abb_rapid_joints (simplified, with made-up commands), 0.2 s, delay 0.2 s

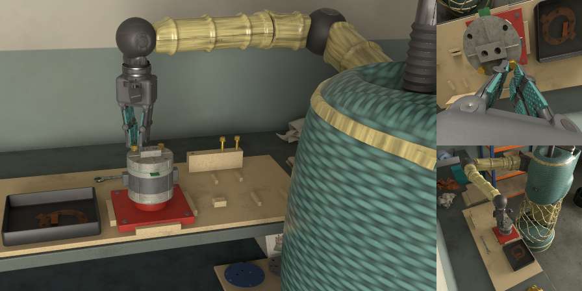R joints 103 31 86 105 101 90 -50, 693 -8 180, 1 0 -100, 83 56 1, 14. Torso joints 551. Base. Camera -247 658 642, 66 -65 -38, -69 -72 3
MoveAbsJ [103.3,31.2,86.3,105.5,101.1,89.6,-50.2], v10, fine, tool0;
g_MoveTo 14.3;
Set_torso [551.4];
Set_base [0.0,0.0,0.0];

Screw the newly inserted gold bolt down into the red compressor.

MoveAbsJ [101.1,29.6,88.8,103.4,99.8,91.6,-91.9], v60, fine, tool0;
g_MoveTo 27.0;
Set_base [0.1,0.1,0.0];
